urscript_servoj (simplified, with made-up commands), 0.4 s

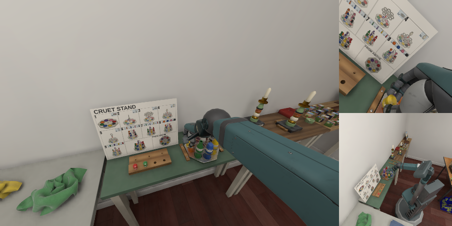R joints -41 -12 115 39 0, 378 300 168, 0 1 -100, 76 65 1, 14, tips 15 31 124, 24 61 125, 6 60 125. Torso joints 399. Base. Camera 19 214 571, 74 38 -55, 46 -89 0
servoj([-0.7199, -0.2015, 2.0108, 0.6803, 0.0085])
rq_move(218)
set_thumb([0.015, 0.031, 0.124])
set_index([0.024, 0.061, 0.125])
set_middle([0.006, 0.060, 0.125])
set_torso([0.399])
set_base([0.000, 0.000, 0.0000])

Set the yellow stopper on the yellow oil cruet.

servoj([-0.4945, -0.1656, 1.8987, 0.7650, -0.0002])
rq_move(255)
set_thumb([0.017, 0.046, 0.119])
set_index([0.023, 0.053, 0.123])
set_middle([0.006, 0.054, 0.122])
